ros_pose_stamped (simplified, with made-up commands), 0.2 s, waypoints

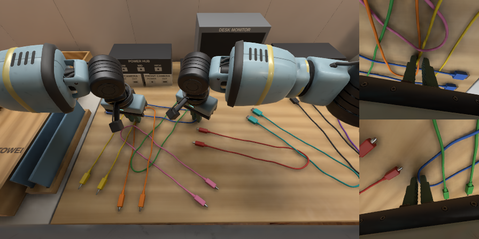R 534 -59 14, 17 -12 -98, 58 82 0, 7. L 528 152 16, 21 -3 -98, 17 99 1, 13. Base. Head 0 53. Camera 210 0 430, 60 0 -80, 0 -100 0
right_pose: {position: {x: 0.5339, y: -0.0589, z: 0.0138}, orientation: {x: 0.302, y: 0.948, z: -0.032, w: 0.098}}
right_gripper: {position: 0.0072}
left_pose: {position: {x: 0.5279, y: 0.1522, z: 0.0157}, orientation: {x: 0.085, y: 0.991, z: -0.006, w: 0.106}}
left_gripper: {position: 0.0131}
base: {forward: 0.0000, left: 0.0000, turn_left: 0.000}
head: {pan: 0.001, tilt: 0.924}

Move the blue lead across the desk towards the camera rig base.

right_pose: {position: {x: 0.5338, y: -0.0593, z: 0.0129}, orientation: {x: 0.300, y: 0.948, z: -0.032, w: 0.098}}
right_gripper: {position: 0.0000}
left_pose: {position: {x: 0.5281, y: 0.1522, z: 0.0157}, orientation: {x: 0.085, y: 0.991, z: -0.006, w: 0.106}}
left_gripper: {position: 0.0001}
head: {pan: 0.001, tilt: 0.922}
